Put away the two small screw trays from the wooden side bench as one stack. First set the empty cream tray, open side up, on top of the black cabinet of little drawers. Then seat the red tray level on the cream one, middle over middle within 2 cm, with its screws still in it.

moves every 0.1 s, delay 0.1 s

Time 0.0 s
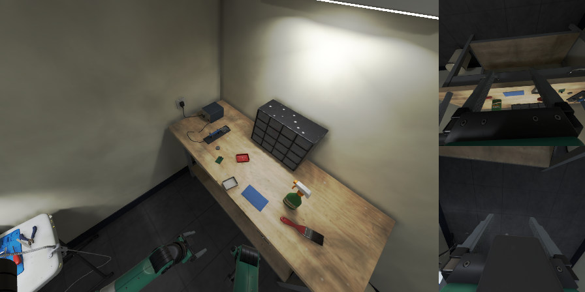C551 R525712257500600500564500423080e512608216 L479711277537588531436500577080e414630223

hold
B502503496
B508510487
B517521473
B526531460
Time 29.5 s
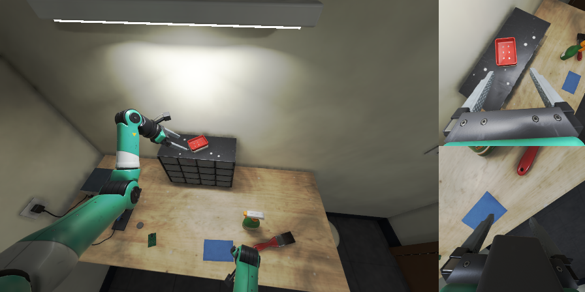C551 R527712258500600500565500424080e515608216 L460637364549583528551500414080e432610292

hold
hold
hold
hold
hold
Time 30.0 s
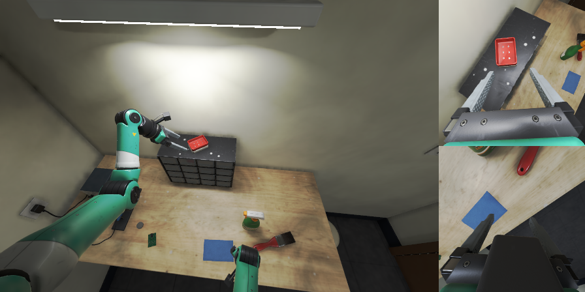C551 R527712258500600500565500424080e515608216 L460637364549583528551500414080e432610292

done
